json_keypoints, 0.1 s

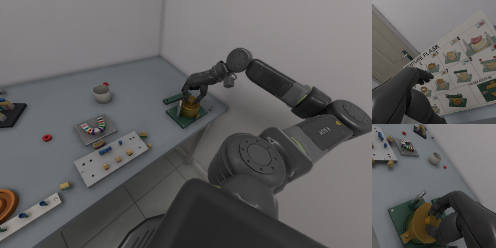R 292 -504 840, 0 0 -100, 96 28 0, 16, tips 16 32 123, 24 63 125, 6 63 125, -10 43 56, -22 42 51. L 396 362 970, 34 0 -94, -94 0 -34, 96, tips 15 12 123, 21 -106 124, 4 -106 125, -13 -107 122, -28 -104 102. Base. Head -60 43. Camera 151 -72 1202, 19 -63 -75, -84 -50 21
{"right": {"points": [291.6, -503.5, 960.5, 274.8, -508.7, 840.4, 309.1, -498.7, 840.5], "thumb": [15.8, 32.4, 123.5], "index": [23.9, 63.4, 125.0], "middle": [6.3, 62.8, 124.7], "ring": [-10.2, 42.6, 55.8], "little": [-21.8, 41.5, 50.8]}, "left": {"points": [355.1, 361.4, 1082.9, 341.9, 361.5, 950.3, 450.8, 361.8, 990.2], "thumb": [15.0, 12.0, 123.1], "index": [21.1, -105.6, 124.2], "middle": [4.0, -106.2, 125.3], "ring": [-12.6, -106.9, 121.5], "little": [-28.1, -104.4, 102.2]}, "base": [0.0, 0.0, 0.000], "head": [-1.043, 0.749]}

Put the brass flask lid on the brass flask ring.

{"right": {"points": [291.7, -503.4, 959.9, 281.8, -506.6, 839.9, 302.2, -500.6, 839.9], "thumb": [16.8, 46.4, 119.5], "index": [22.9, 56.4, 123.0], "middle": [6.3, 54.8, 121.7], "ring": [-10.2, 42.7, 55.6], "little": [-21.5, 41.5, 50.9]}, "left": {"points": [355.2, 361.4, 1082.9, 342.0, 361.5, 950.3, 450.9, 361.8, 990.2]}, "base": [0.0, 0.2, 0.000]}
